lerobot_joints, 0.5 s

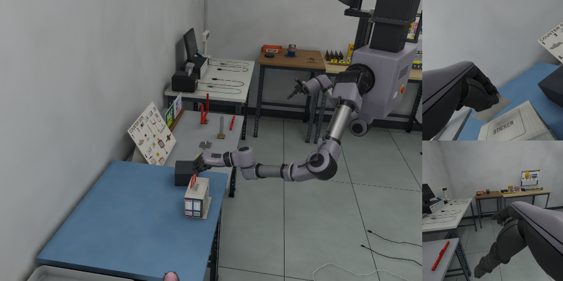R joints 2 -4 129 135 78 -100, 520 -283 1100, 70 -10 -71, 10 -97 23, 96, tips 15 -12 123, 26 105 124, 5 106 125, -16 106 122, -40 102 103. L joints -15 45 84 -44 -27 99, 482 607 996, 49 32 -81, -68 -44 -59, 0, tips 15 -43 124, 21 -52 126, 5 -51 125, -12 -43 55, -28 -40 50. Torso joints 577. Base. Camera -411 1641 1865, 55 -69 -47, -77 -64 3
{"right_j1.pos": 1.8, "right_j2.pos": -3.5, "right_j3.pos": 129.0, "right_j4.pos": 135.3, "right_j5.pos": 77.9, "right_j6.pos": -99.8, "right_grip.pos": 100, "right_thumb_x.pos": 15.0, "right_thumb_y.pos": -12.1, "right_thumb_z.pos": 123.1, "right_index_x.pos": 25.9, "right_index_y.pos": 105.4, "right_index_z.pos": 124.4, "right_middle_x.pos": 5.0, "right_middle_y.pos": 106.3, "right_middle_z.pos": 125.3, "right_ring_x.pos": -16.1, "right_ring_y.pos": 106.2, "right_ring_z.pos": 121.7, "right_little_x.pos": -39.7, "right_little_y.pos": 102.0, "right_little_z.pos": 103.2, "left_j1.pos": -15.5, "left_j2.pos": 45.1, "left_j3.pos": 84.1, "left_j4.pos": -44.0, "left_j5.pos": -27.1, "left_j6.pos": 99.5, "left_grip.pos": 0, "left_thumb_x.pos": 14.6, "left_thumb_y.pos": -42.9, "left_thumb_z.pos": 123.7, "left_index_x.pos": 20.8, "left_index_y.pos": -52.1, "left_index_z.pos": 126.0, "left_middle_x.pos": 5.0, "left_middle_y.pos": -51.4, "left_middle_z.pos": 124.7, "left_ring_x.pos": -11.8, "left_ring_y.pos": -42.9, "left_ring_z.pos": 55.4, "left_little_x.pos": -27.7, "left_little_y.pos": -40.1, "left_little_z.pos": 50.5, "t1.pos": 576.6, "forward.pos": 0.0, "left.pos": 0.0, "turn_left.pos": 0.0}

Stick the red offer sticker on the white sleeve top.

{"right_j1.pos": 1.8, "right_j2.pos": -3.6, "right_j3.pos": 129.0, "right_j4.pos": 135.3, "right_j5.pos": 77.8, "right_j6.pos": -99.8, "right_grip.pos": 100, "right_thumb_x.pos": 15.0, "right_thumb_y.pos": -12.0, "right_thumb_z.pos": 123.1, "right_index_x.pos": 25.9, "right_index_y.pos": 105.4, "right_index_z.pos": 124.4, "right_middle_x.pos": 5.0, "right_middle_y.pos": 106.3, "right_middle_z.pos": 125.3, "right_ring_x.pos": -16.1, "right_ring_y.pos": 106.2, "right_ring_z.pos": 121.8, "right_little_x.pos": -39.7, "right_little_y.pos": 102.0, "right_little_z.pos": 103.2, "left_j1.pos": -14.9, "left_j2.pos": 42.1, "left_j3.pos": 82.5, "left_j4.pos": -39.9, "left_j5.pos": -25.7, "left_j6.pos": 93.5, "left_grip.pos": 0, "left_thumb_x.pos": 20.7, "left_thumb_y.pos": -77.5, "left_thumb_z.pos": 104.2, "left_index_x.pos": 18.8, "left_index_y.pos": -27.2, "left_index_z.pos": 113.0, "left_middle_x.pos": 5.0, "left_middle_y.pos": -35.2, "left_middle_z.pos": 114.7, "left_ring_x.pos": -11.8, "left_ring_y.pos": -42.9, "left_ring_z.pos": 55.3, "left_little_x.pos": -27.7, "left_little_y.pos": -40.1, "left_little_z.pos": 50.4, "t1.pos": 576.7, "forward.pos": 0.0, "left.pos": 0.1, "turn_left.pos": 0.0}
